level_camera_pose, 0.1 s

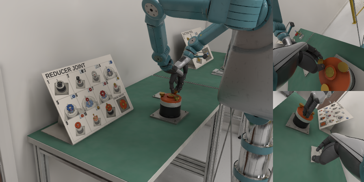R 250 485 1447, 0 100 0, -88 0 -47, 10, tips 16 29 124, 15 65 126, 7 43 74. L 200 468 1255, 0 100 1, -73 0 -69, 16, tips 15 -31 124, 24 -62 126, 6 -62 125. Base. Camera 589, 1 36 93, 100 -3 0
R562621612500600500412500453010t500500500i500500500m500500500 L550617564500600501427500431016t500500500i500500500m500500500 B500500500

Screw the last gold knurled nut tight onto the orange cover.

R563621612500600500412500453011t500499500i500501499 L550617564500600500419500442002t501483494i498508498m500508496
